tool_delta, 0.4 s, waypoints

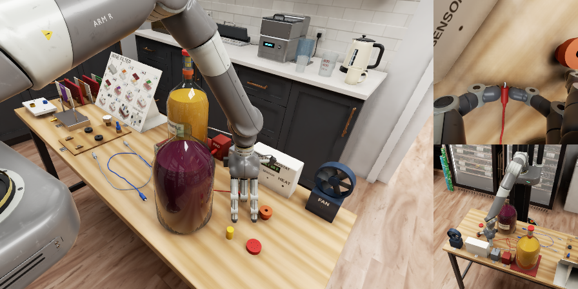R 129 605 599, 10 99 -5, -6 -4 -100, 11, tips 0 -20 157, 30 107 171, 0 14 159, -30 114 165. Base. Camera 610, 3 56 83, 100 -6 0

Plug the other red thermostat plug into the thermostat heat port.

R499501502501500500513t500495501i500517487m500509501r500511492 B500500500
